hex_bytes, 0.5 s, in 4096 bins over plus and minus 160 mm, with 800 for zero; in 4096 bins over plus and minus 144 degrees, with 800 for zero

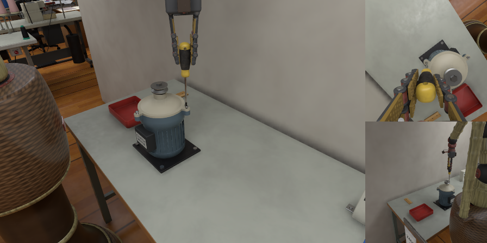R -5 253 724, -1 100 0, -100 -1 -6, 31. Base. Camera 623, -3 55 83, 100 5 0

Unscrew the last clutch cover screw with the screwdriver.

7FB81B8008017FE495FFF800800800
